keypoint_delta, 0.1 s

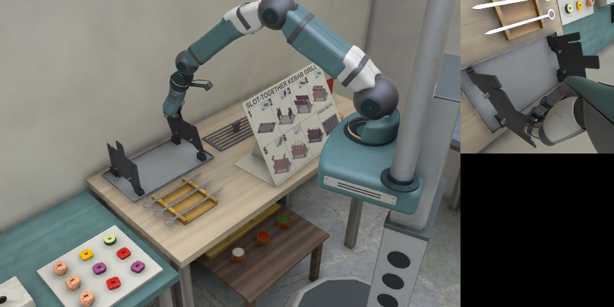R -206 853 1427, -1 73 69, -61 54 -58, 0, tips 16 39 124, 22 53 126, 4 51 124. Base. Camera 1042, -1 59 81, 100 2 0

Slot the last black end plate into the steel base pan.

R498496503502498502496503497t496525488i497477489m500496498 B500500500
